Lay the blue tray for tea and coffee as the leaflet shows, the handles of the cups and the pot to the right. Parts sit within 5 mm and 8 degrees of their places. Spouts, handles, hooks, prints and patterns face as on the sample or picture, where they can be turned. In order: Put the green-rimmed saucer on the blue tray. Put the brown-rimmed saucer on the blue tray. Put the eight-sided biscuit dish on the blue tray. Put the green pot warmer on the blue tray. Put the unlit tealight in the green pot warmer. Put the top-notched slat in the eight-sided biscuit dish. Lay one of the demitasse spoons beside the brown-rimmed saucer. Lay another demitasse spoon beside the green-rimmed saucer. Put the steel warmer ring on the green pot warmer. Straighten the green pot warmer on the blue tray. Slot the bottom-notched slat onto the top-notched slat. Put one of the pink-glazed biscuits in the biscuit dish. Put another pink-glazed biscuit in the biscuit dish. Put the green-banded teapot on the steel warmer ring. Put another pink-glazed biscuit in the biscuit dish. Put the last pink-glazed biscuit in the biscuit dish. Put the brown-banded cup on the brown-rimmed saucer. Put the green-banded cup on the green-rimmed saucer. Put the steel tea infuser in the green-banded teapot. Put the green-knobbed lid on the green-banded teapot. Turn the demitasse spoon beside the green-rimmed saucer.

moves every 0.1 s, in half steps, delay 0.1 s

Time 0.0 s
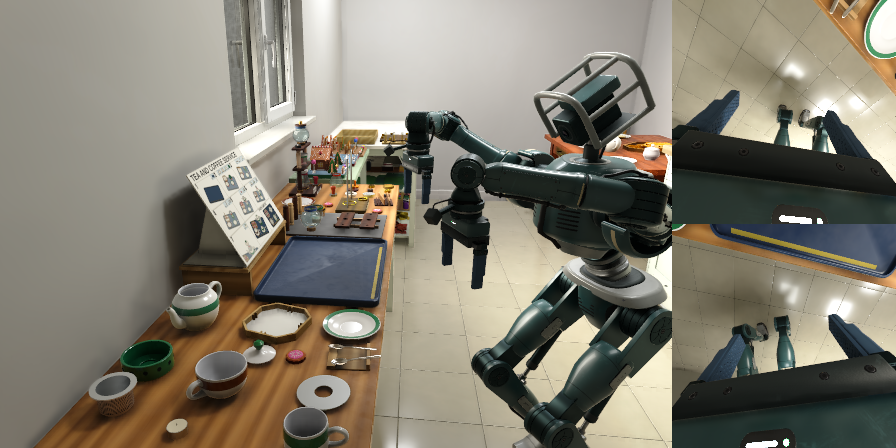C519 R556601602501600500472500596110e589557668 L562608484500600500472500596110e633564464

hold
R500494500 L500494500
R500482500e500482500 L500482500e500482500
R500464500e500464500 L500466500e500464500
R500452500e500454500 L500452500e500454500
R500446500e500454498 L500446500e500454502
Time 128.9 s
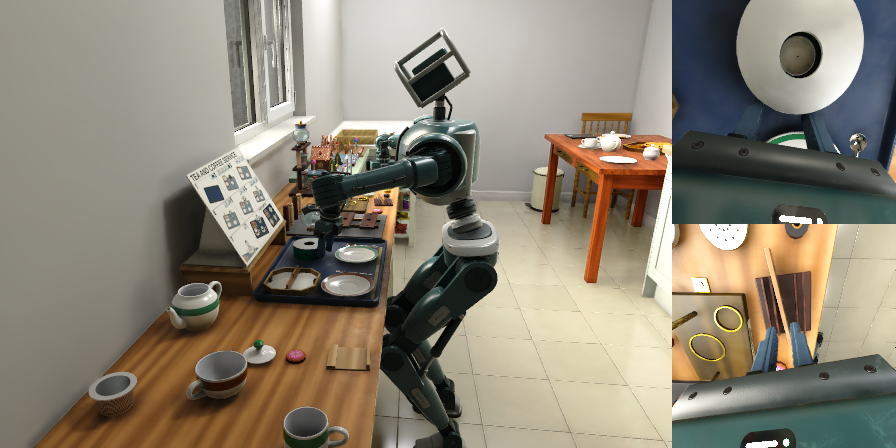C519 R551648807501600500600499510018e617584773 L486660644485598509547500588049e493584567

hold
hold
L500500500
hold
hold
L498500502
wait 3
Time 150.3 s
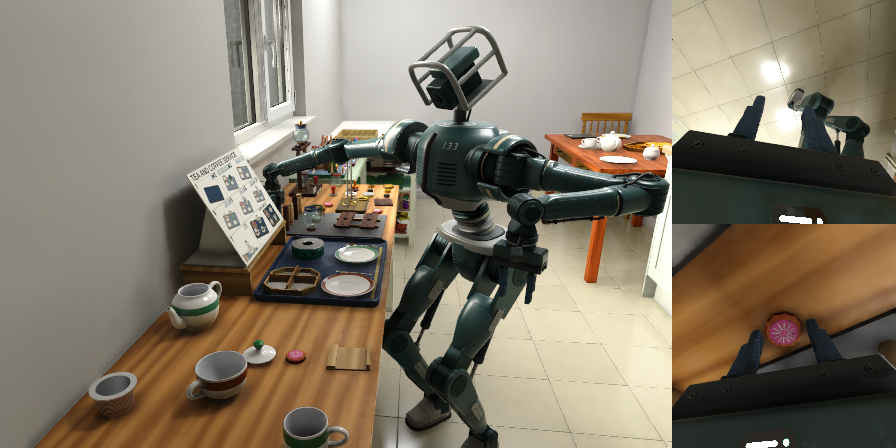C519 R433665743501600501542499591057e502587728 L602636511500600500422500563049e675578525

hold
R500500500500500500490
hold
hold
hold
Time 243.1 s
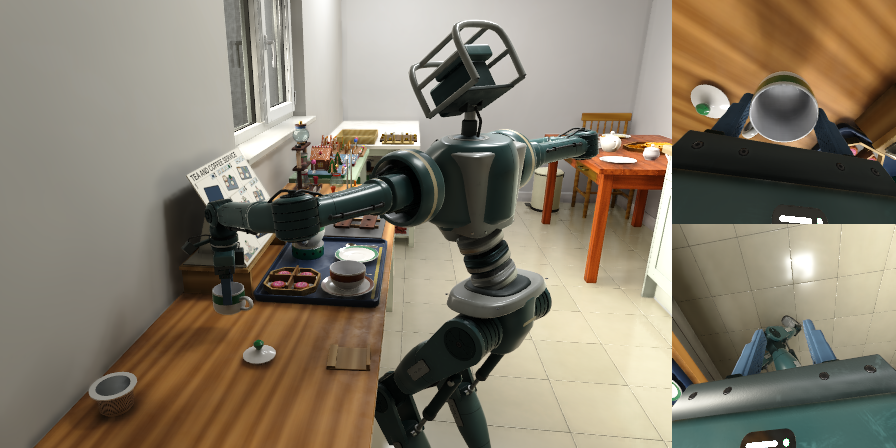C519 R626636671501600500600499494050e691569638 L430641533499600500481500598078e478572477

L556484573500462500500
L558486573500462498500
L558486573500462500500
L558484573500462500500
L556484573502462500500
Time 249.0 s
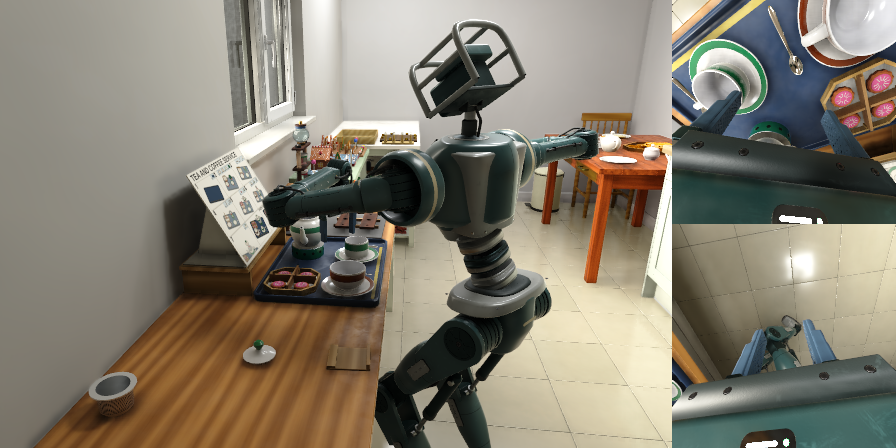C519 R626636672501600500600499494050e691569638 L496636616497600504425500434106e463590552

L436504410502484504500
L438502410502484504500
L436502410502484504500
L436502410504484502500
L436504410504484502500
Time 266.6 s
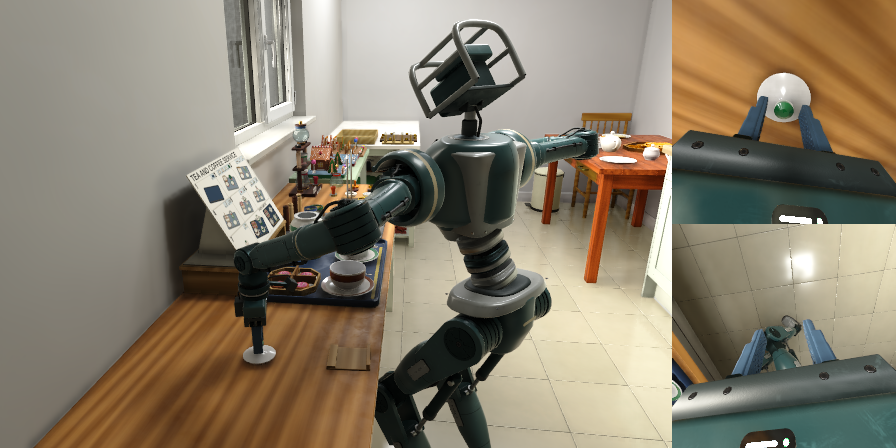C519 R626636672501600500600499494050e691569638 L451658499500600500512500401042e505571458

L500498500500500502473
hold
L500500500
hold
hold
hold
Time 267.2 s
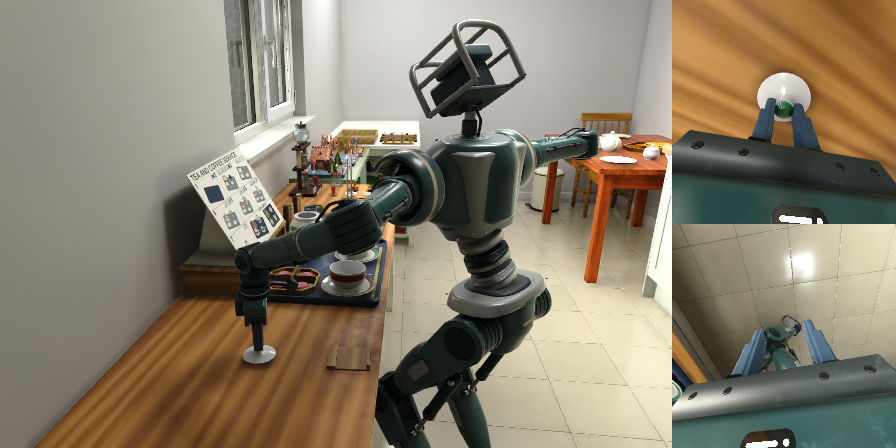C519 R626636672501600500600499494050e691569638 L451657499499600500512500401022e505571457

hold
L500500500500500498490
Le502508498
L500502500500500500500
hold
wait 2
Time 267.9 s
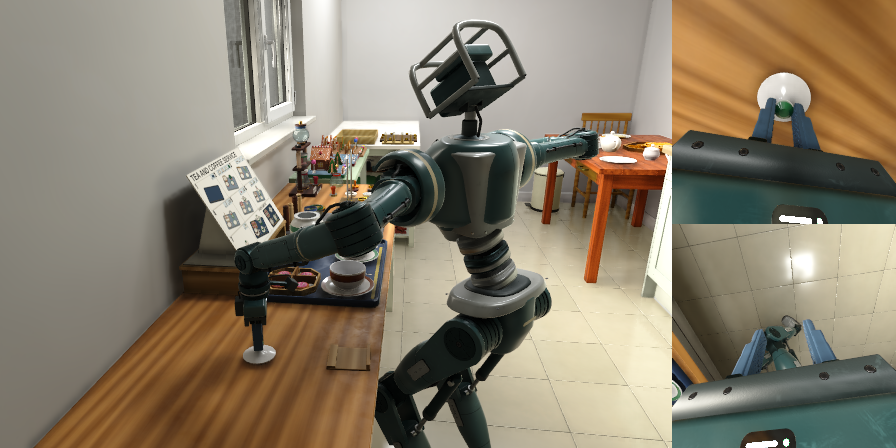C519 R626636672501600500600499494050e691569638 L451657499499600500512500401022e505572457

L500476502
L501450508
L505434525
L507434545
L510446570e472506513
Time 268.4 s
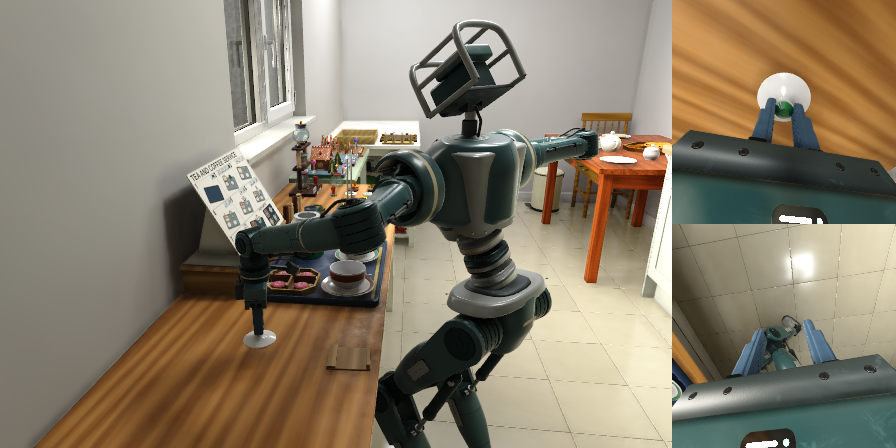C519 R626636671501600500600499494050e691569638 L452647503499600500512500401022e507571457

L512458590e458510517
L513466600e442512528
L514472602
L516474605
L516474605
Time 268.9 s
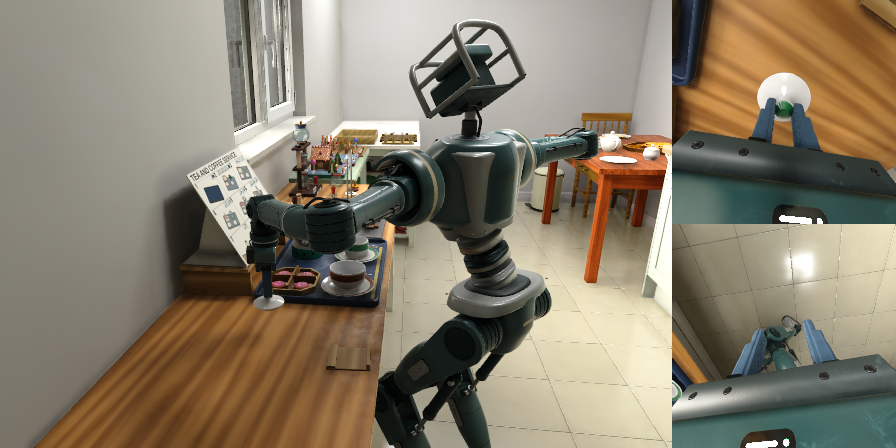C519 R626636672501600500600499494050e691569638 L455636528499600499512499401022e495572463

L516474605
L516474605
L514474604
L514474602
L514474602
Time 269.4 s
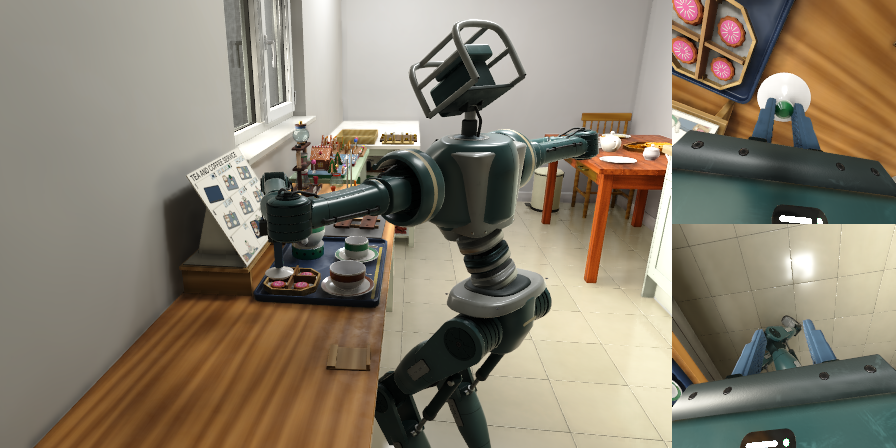C519 R626636672501600500600499494050e691569638 L459629556500600499512499401022e475573480

L514474602
L516474605
Re500498500 L516474605e462488602
L514474602
L514474602
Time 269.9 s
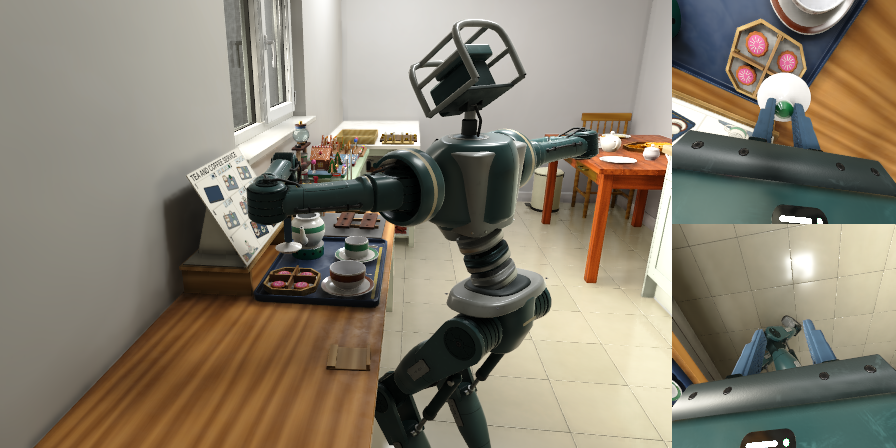C519 R626636672501600500600499494050e691569638 L463622584500600499512500401022e461573507

L516474603
L514472604
L514474602
L516478603
L516482605e520480603
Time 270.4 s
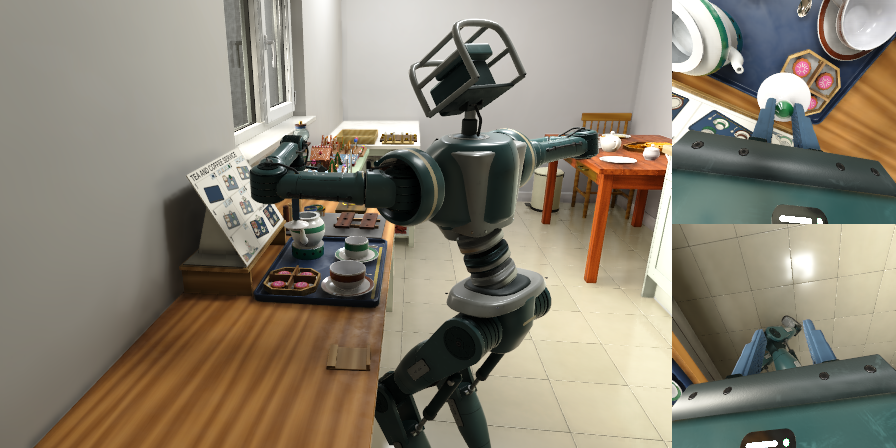C519 R626636672501600500600499494050e691569638 L467615612500600499512499401022e458570536

L514484606
L514488604
L514494604
L513502596
L513508582
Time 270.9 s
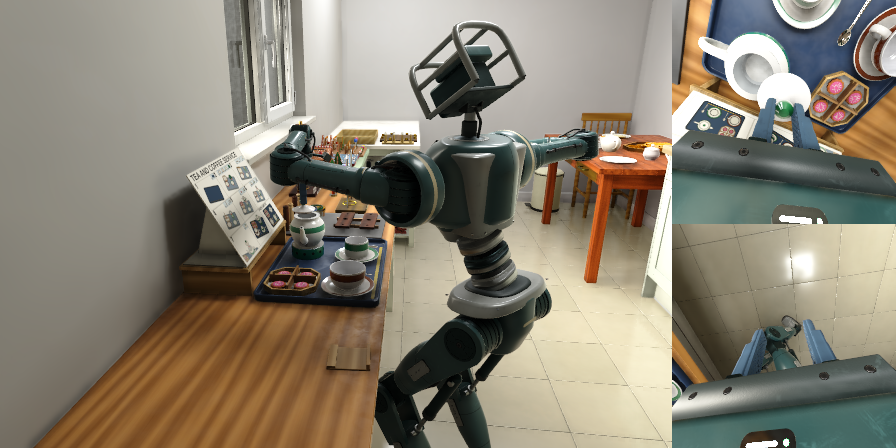C519 R626636672501600500600499494050e691570637 L471612640500600499512499401022e466566564

L508514555
L502516532
L498512514
L500504502500502500500
L500500498
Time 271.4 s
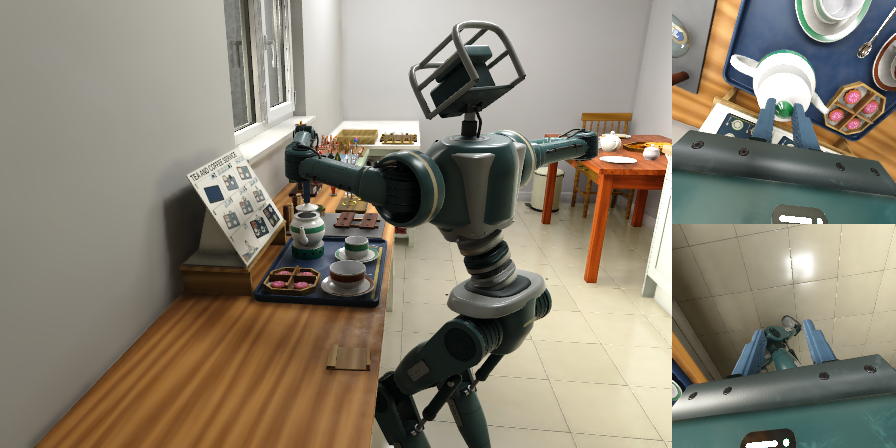C519 R626636672501600500600499494050e691570637 L472615651500600500512500401022e474567577

hold
L498502500
L498510500
L498518500500498502500
L500522500
L500522500
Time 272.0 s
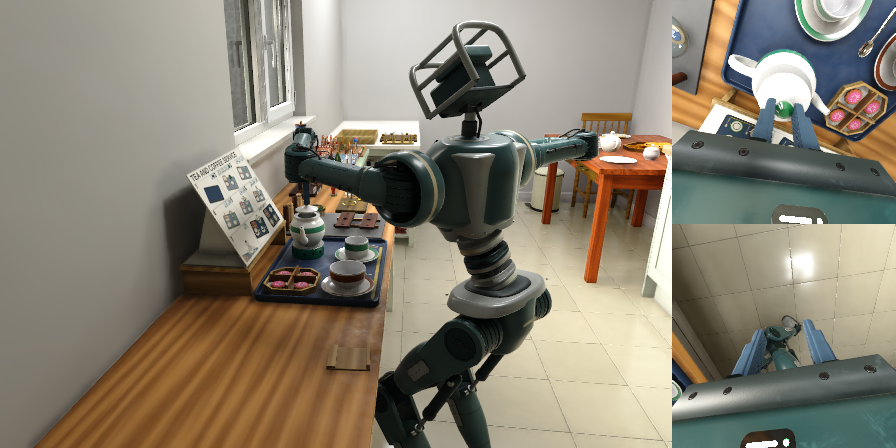C519 R626636672501600500600499494050e691570637 L472617651500600499512500401022e474568577

L500518500
L500512500
L500506500
hold
hold
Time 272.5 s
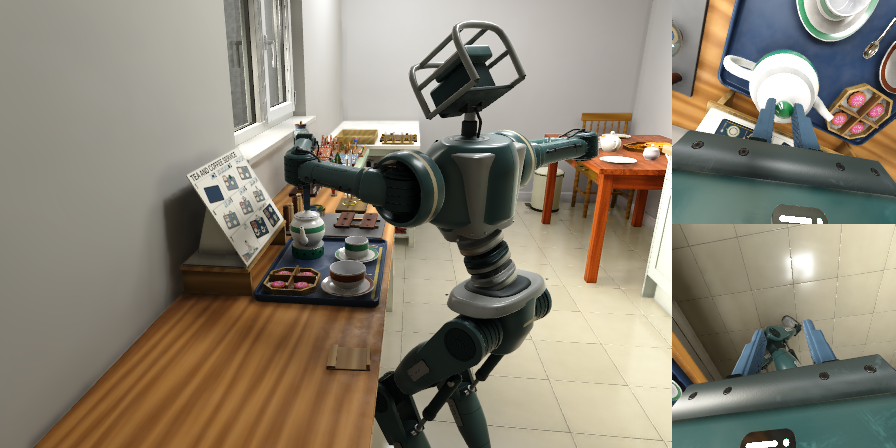C519 R626636672501600500600499494050e691570637 L472621651499600499512499401022e474570577

hold
L500500500500500500513
hold
hold
hold
hold
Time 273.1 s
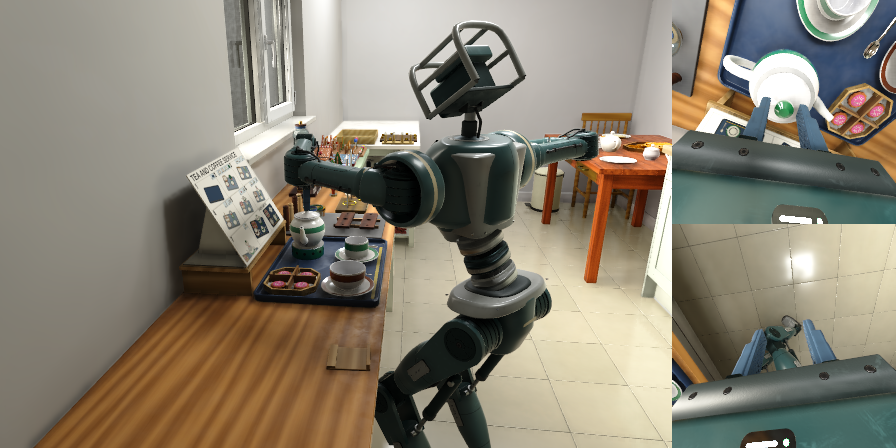C519 R626636672501600500600499494050e691570637 L472621651499600499512500401035e474570576

hold
L500474500
L502448500500500500465
L511442505500502500500
L523458511500504500500
L542488521500508500500
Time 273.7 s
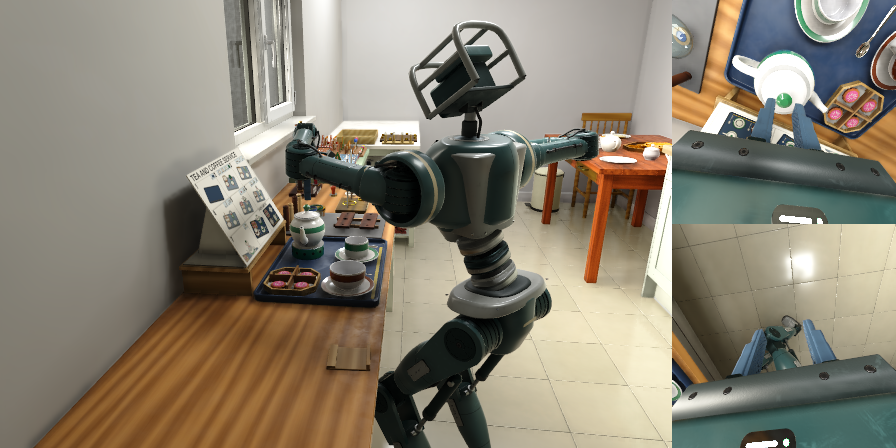C519 R626636671501600500600499494050e691570637 L474612652499600500511500401019e475566577

L561518529500512498500
L574542535500514498500
L578554537500514500500
L574564535500512500500
L569572532500512500500
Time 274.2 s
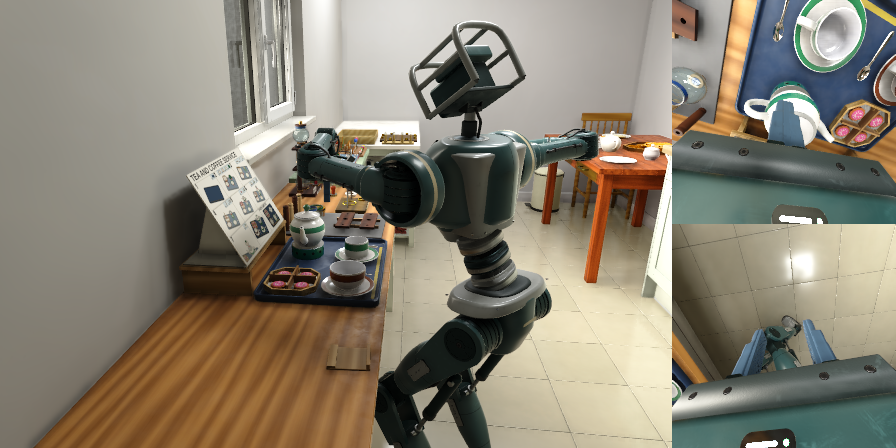C519 R626636672501600500600499494050e691570637 L491620660500600500500500400000e482569585

L561580529500512500500
L557584529500510498500
L552588524500508498500
L546588521502508500500
L534578516502506500500
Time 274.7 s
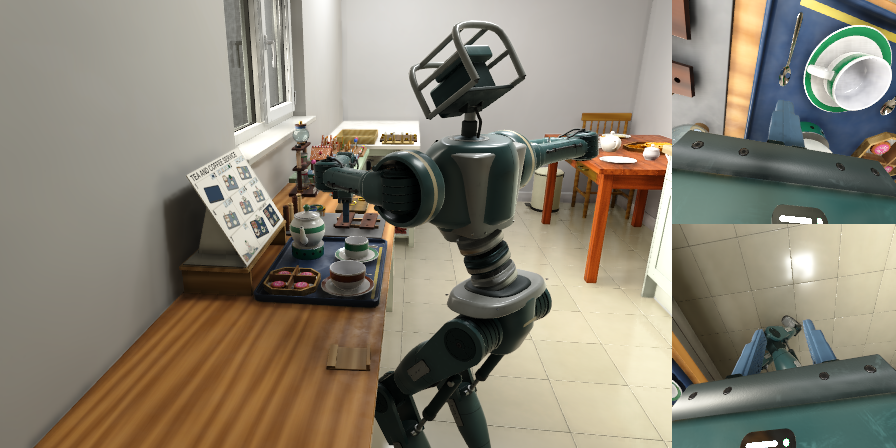C519 R626636672501600500600499494050e691570637 L507642668501600499491499400000e493580594

L523562511500504500500
L511536505500502500500
hold
hold
hold
hold
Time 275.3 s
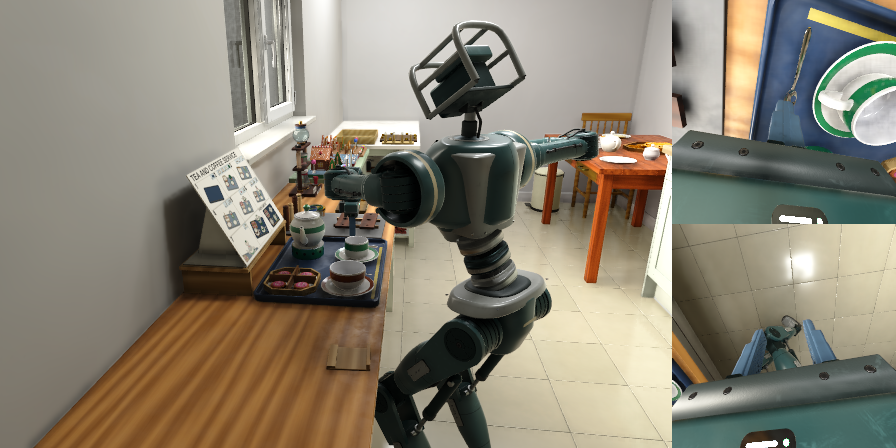C519 R626636672501600500600499494050e691570637 L511653670500600499488499401000e500587597

L498512502
L498524504
L500530504
L500526504
L498522504
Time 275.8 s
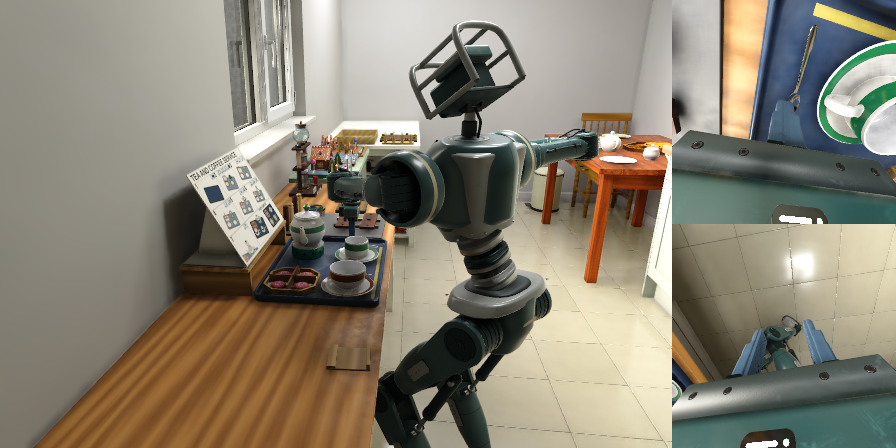C519 R626636672501600500600499494050e691570637 L511658670501600499488499401000e502589598

L498516504
L500510502
L500506500
L500504500
L500506498
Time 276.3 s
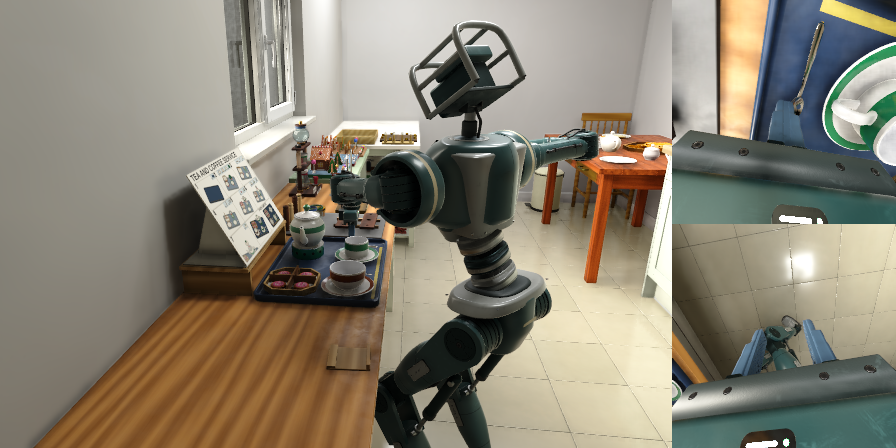C519 R626636672501600500600499494050e691570637 L510661671500600500488500401000e504591598

L500506498
hold
L500502500
hold
hold
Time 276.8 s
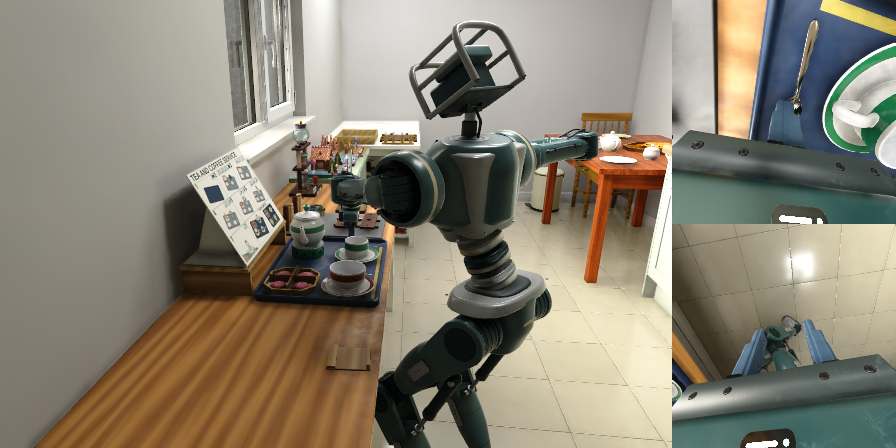C519 R626636672501600500600499494050e691570637 L510662671500600499488500401000e504591598

L500498500
L500496500
L500494500
L500492500
L500486500
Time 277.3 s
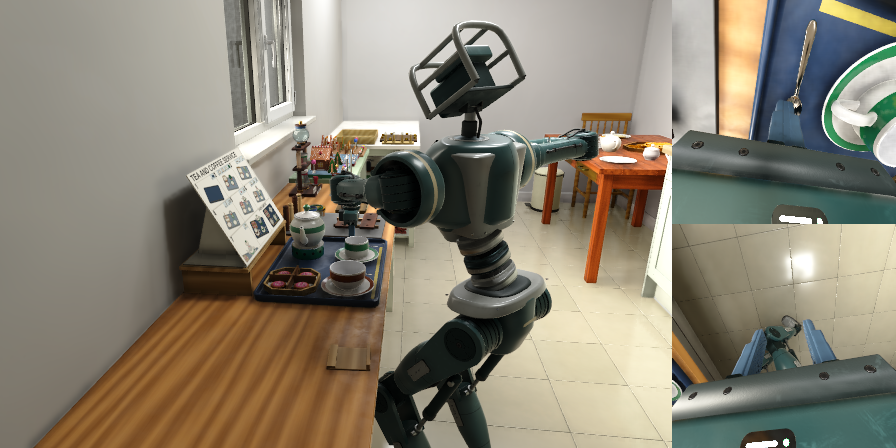C519 R626636672501600500600499494050e691570637 L511661671501600499488500401000e504591598

L500478500
L500468500
L500462500
L500464500
L500472500
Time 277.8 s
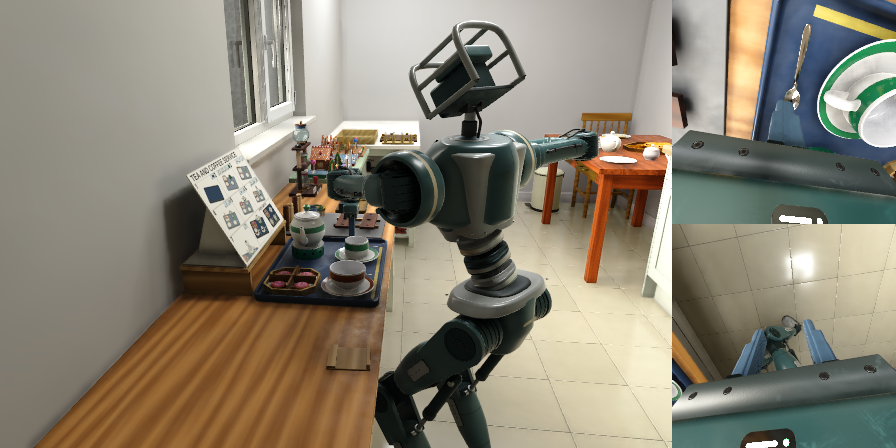C519 R626636672501600500600499494050e691570637 L511654671500600500488500401000e502587598

L500484500
L500496500
hold
hold
L500470496
L497442490500500500540
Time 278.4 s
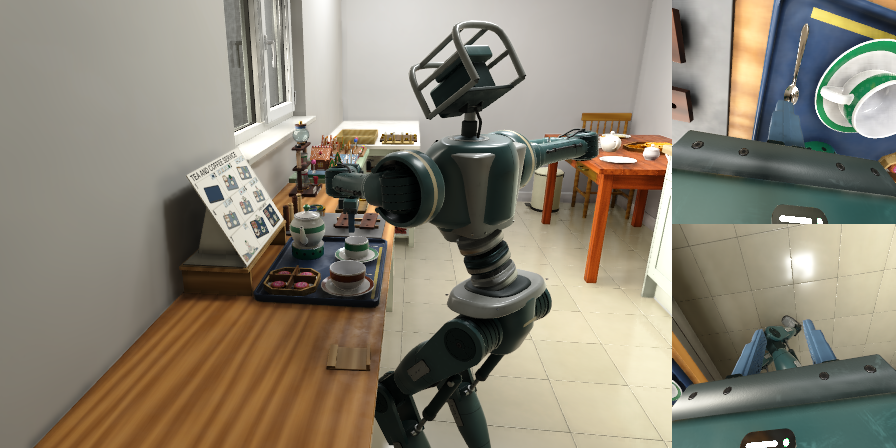C519 R626636672501600500600499494050e691570637 L510651671500600500488500401000e501585598

L491440473500498500540
L483458454500500500540
L478476431500500500540
L473490416498500500540
L470496408498500500540
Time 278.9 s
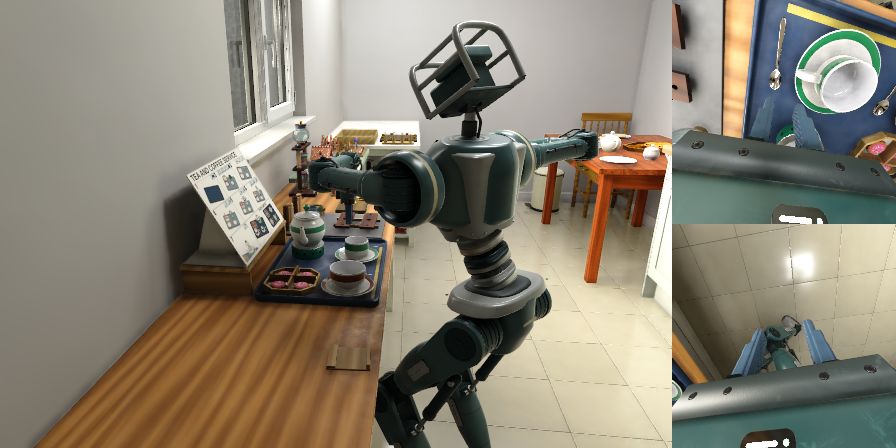C519 R626636672501600500600499494050e691570637 L507639661500600500488500401030e487579589

L471498406498500500540
L471500404498500500540
L471500406498500500540
L471498406498500498540
L471498406498500498535
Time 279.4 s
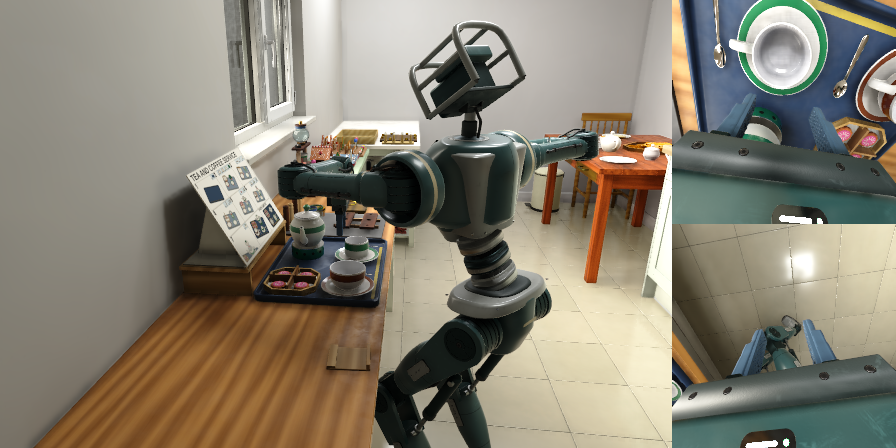C519 R626636672501600500600499494050e691570637 L500638636500600500488500401075e468578569

L471500406
L471500406
L470498408
L472498412
L476500425
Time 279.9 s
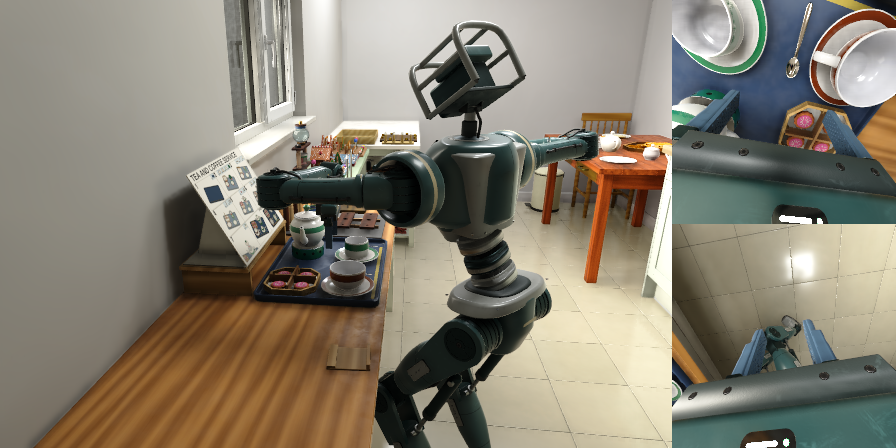C519 R626636672501600500600499494050e691570637 L492637611500600500488500401110e459577544

L481500441
L490500467
hold
L500500500
hold
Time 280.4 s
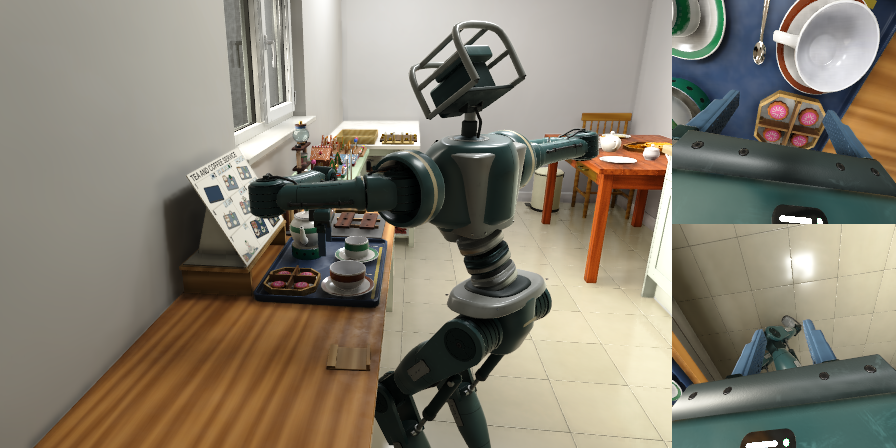C519 R626636671501600500600499494050e691570637 L488637598500600500488500401110e458577530

hold
hold
hold
hold
hold
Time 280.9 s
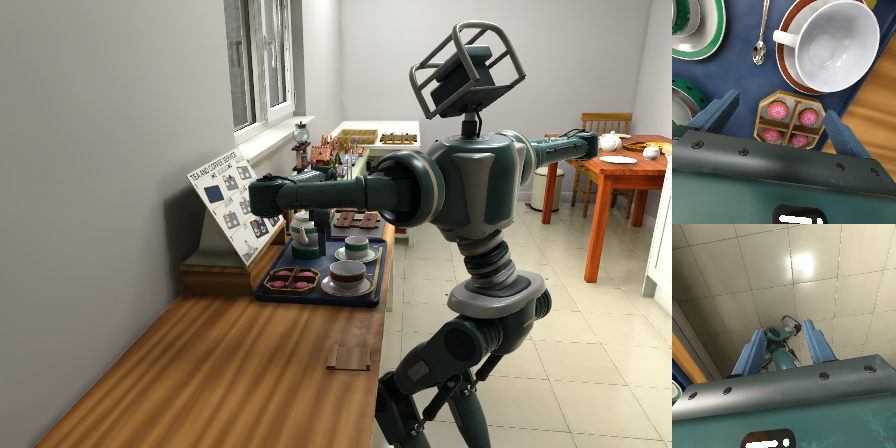C519 R626636672501600500600499494050e691570637 L488637598500600499488499401110e458577531

hold
hold
hold
hold
hold
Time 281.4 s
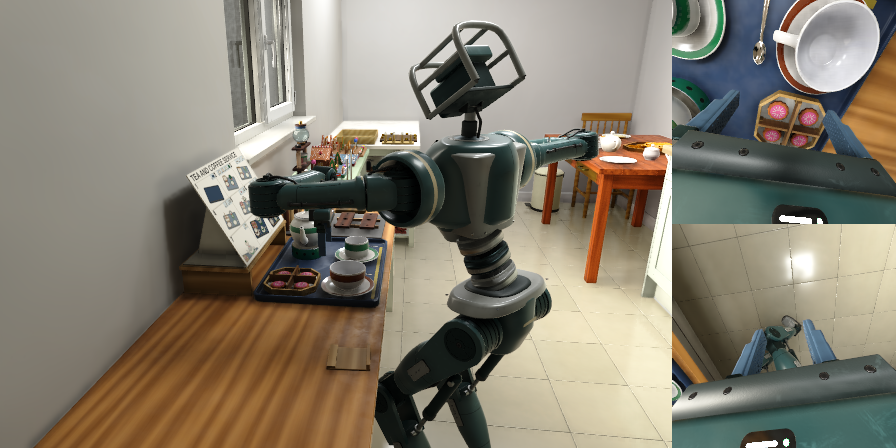C519 R626636672501600500600499494050e691570637 L488637598500600499488499401110e458577531

done
